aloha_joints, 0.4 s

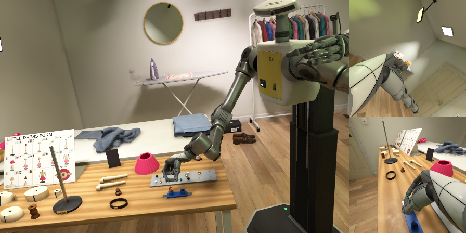R joints 38 -1 -59 69 -17 -78 133, 687 92 823, 44 37 -82, 64 -77 0, 1, tips 18 38 122, 19 63 124, 7 47 74, -11 45 67. L joints -35 56 92 140 -114 68 -69, 329 530 1380, 97 -19 -11, -20 -98 -9, 104, tips 9 10 133, 25 -112 135, 6 -113 135, -11 -113 131. Torso joints 784. Base. Camera 800 1211 1481, -15 -94 -30, -97 20 -13
[-0.614, 0.978, 1.602, 2.443, -1.990, 1.182, -1.210, 1.00, 0.009, 0.010, 0.133, 0.025, -0.112, 0.135, 0.006, -0.113, 0.135, -0.011, -0.113, 0.131, 0.661, -0.012, -1.026, 1.200, -0.299, -1.356, 2.321, 0.01, 0.018, 0.038, 0.122, 0.019, 0.063, 0.124, 0.007, 0.047, 0.074, -0.011, 0.045, 0.067, 0.784, 0.000, 0.000, 0.000]

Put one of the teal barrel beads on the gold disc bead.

[-0.614, 0.978, 1.601, 2.443, -1.990, 1.181, -1.210, 1.00, 0.009, 0.010, 0.133, 0.025, -0.112, 0.135, 0.006, -0.113, 0.135, -0.011, -0.113, 0.131, 0.654, -0.019, -1.033, 1.159, -0.310, -1.321, 2.341, 0.00, 0.018, 0.040, 0.121, 0.019, 0.061, 0.123, 0.007, 0.047, 0.075, -0.011, 0.045, 0.067, 0.784, 0.000, 0.000, 0.000]
